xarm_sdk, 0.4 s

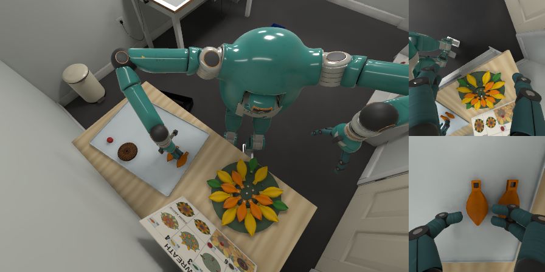R 349 -405 810, -1 0 -100, 39 92 0, 46, tips 0 -32 130, 12 31 131, -12 31 131. L 358 223 1059, 0 1 -100, 93 36 0, 126, tips 0 75 145, 12 -74 147, -12 -74 147. Base. Camera 651 -150 1711, -42 -10 -90, -13 99 -5
right.set_servo_cartesian([349.0, -405.0, 810.1, -179.7, -0.3, 156.9])
right.set_gripper_position(307)
right.move_thumb(0.0, -31.9, 129.8)
right.move_index(11.5, 30.7, 130.5)
right.move_middle(-11.5, 30.7, 131.0)
left.set_servo_cartesian([358.4, 223.4, 1058.8, -180.0, -0.5, 111.4])
left.set_gripper_position(850)
left.move_thumb(0.0, 75.1, 145.4)
left.move_index(11.5, -74.1, 146.5)
left.move_middle(-11.5, -74.1, 146.5)
base.move(0.0, 0.0, 0.0)

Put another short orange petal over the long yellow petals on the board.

right.set_servo_cartesian([348.3, -403.9, 785.7, -179.7, -0.4, 156.5])
right.set_gripper_position(306)
right.move_thumb(0.0, -31.9, 129.9)
right.move_index(11.5, 31.4, 131.3)
right.move_middle(-11.5, 30.9, 131.0)
left.set_servo_cartesian([358.7, 223.4, 1058.6, -180.0, -0.6, 111.4])
base.move(0.0, 0.1, 0.0)
